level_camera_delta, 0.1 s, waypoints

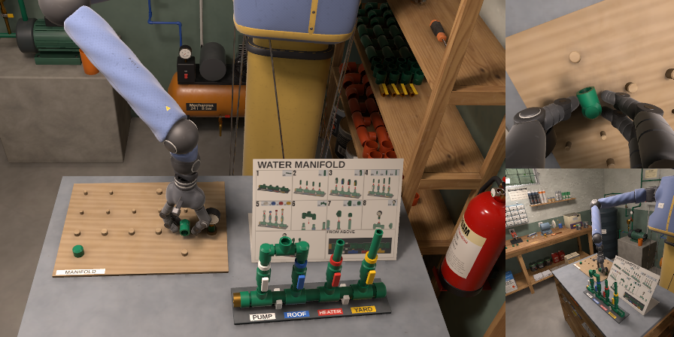R -136 1237 1081, -3 100 1, -95 -3 31, 36, tips 0 -30 177, 15 29 178, -15 29 179. Base. Camera 2092, 3 68 73, 100 -5 0

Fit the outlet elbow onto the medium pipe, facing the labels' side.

R500500500500500500494t500505500i500495500m500495500 B500500500
